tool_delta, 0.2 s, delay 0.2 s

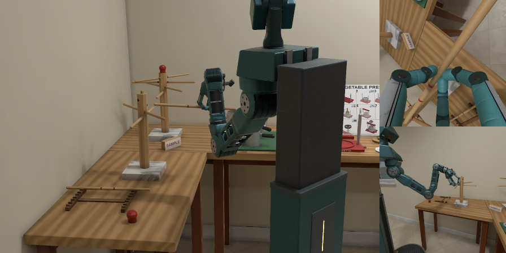R 66 458 1951, -12 85 51, -16 49 -86, 6, tips 0 -18 152, 7 4 148, -6 4 148. Base. Camera 778, -1 27 96, 100 3 0

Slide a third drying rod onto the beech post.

R483497504502504499494t500518491i489493492m511494492 B500500500
